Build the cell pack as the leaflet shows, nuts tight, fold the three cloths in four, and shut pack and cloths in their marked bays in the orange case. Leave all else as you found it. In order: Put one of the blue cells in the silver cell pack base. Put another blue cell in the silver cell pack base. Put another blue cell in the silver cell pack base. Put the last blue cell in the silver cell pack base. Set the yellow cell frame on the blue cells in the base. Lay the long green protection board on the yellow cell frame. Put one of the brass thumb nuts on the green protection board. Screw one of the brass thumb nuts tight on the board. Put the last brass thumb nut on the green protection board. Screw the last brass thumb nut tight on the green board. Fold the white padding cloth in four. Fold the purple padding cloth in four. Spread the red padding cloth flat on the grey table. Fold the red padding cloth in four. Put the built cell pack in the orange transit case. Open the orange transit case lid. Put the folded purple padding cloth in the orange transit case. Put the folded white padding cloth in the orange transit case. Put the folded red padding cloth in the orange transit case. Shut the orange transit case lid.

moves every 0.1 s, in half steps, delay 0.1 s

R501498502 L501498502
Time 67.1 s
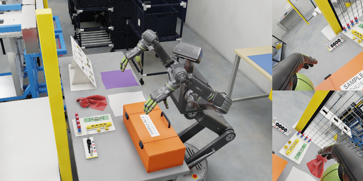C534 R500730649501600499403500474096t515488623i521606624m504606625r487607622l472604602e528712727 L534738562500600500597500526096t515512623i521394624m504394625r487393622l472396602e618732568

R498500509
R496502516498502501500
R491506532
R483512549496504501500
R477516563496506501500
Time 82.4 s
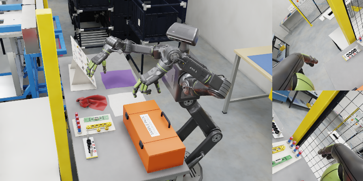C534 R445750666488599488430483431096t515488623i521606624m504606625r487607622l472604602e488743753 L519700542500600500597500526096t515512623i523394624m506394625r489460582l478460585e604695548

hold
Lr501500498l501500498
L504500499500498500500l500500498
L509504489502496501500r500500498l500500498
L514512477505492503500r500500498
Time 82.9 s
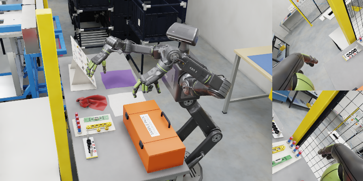C534 R445750666488599488430483431096t515488623i521606624m504606625r487607622l472604602e488743753 L519700541500600500596500526096t515512623i523394624m506394625r491461569l479462562e604695548

L516520464507488504500l500500499e514522492
L518530455509484503500e518528490
L520540448509482503500r500499499l500499499e518538484
L521550444512482505500e517550480
L518562442516480504500e515556481
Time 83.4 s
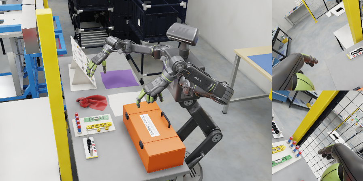C534 R445750666488599488430483431096t515488623i521606624m504606625r487607622l472604602e488743753 L523708531496600508592500538096t515512623i523394624m506394625r491460567l479461560e608703545

L512576444517480501500e511566480
L504586451517482501500e502570479
L490594461517484501500e496576480
L477602473516486499500e482576481
L462606491516492497500e473576481
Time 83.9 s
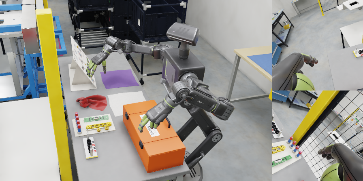C534 R445750666488599488430483431096t515488623i521606624m504606625r487607622l472604602e488743753 L523730516491597524585495553096t515512623i523394624m506394625r491460567l479461560e609722539

L447608506516496497500e460574485
Re498498501 L432598523513498496500e446570487
L419594541509502495500e433566491
L405578560503508497500e421552495
L401570572501512496500e416542500
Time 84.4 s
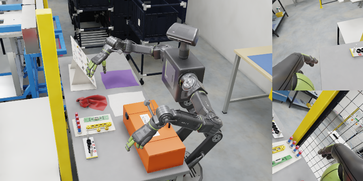C534 R445750666488599488430483431096t515488623i521606624m504606625r487607622l472604602e488743753 L506758520493593537583485554096t515512623i523394624m506394625r491460567l479461560e597742535

L399550581497514497500e414530505
L400536591491516498500e411520510
L407522593487516498500e410508515
L412512596483516499500e412498518
L421502591482516501500e418488521
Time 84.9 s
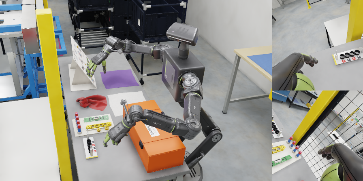C534 R445750666488599488430483431096t515488623i521606624m504606625r487607622l472604602e488743754 L479772542502595532589484543096t515512623i523394624m506394625r491460567l479461560e572749537

L430494586480516504500e427482522
L441488581478516504500e434474522
L451486571480514504500e440476524
L458484561481512506500e447478524
L467484550483510505500e458478521
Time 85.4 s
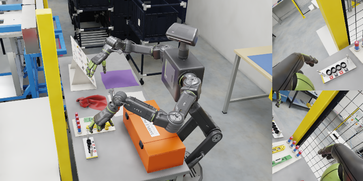C534 R445750666488599488430483431096t515488623i521606624m504606625r487607622l472604602e488743753 L460771564503599513595493532096t515512623i523394624m506394625r491460567l479461560e553743543

L477486540487508504500e466482519
L482486531489506503500e477482513
L489492520492504502500e486486508
hold
L501494504
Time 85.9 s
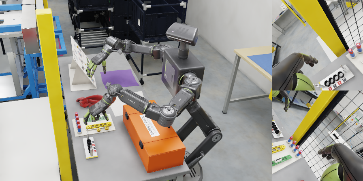C534 R445751666488599488430483431096t515488623i521606624m504606625r487607622l472604602e488743754 L453768573501600500597499526096t515512623i523394624m506394625r491460567l479461560e545738547

hold
hold
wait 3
L504496501
hold
hold
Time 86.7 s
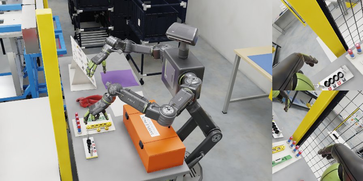C534 R445750666488599488430483431096t515488623i521606624m504606625r487607622l472604602e488743754 L453768573501600500597499526096t515512623i523394624m506394625r491460567l479461560e545738547

hold
L499498502t500499500
L495500506i500502501
L491504511t500493502i500505502m500504501r500500499l500500499
L486508515t500496501m500505500
L479510519t500497501
